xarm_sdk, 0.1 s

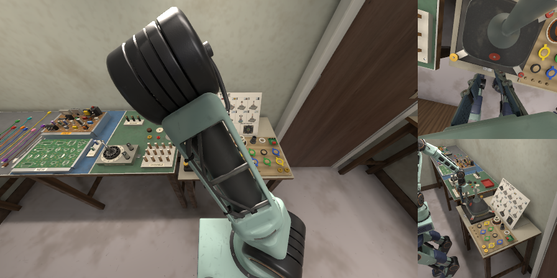R 409 143 154, 0 0 -100, 53 -85 0, 40. Base. Camera -2 135 752, 66 0 -75, 0 -100 0
arm.set_servo_cartesian([409.0, 142.7, 154.1, -179.9, -0.2, 31.9])
arm.set_gripper_position(248)
base.move(0.0, 0.0, 0.0)

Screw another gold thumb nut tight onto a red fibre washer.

arm.set_servo_cartesian([408.1, 90.7, 150.5, -179.8, 0.0, 44.0])
base.move(-0.2, 0.0, 0.0)
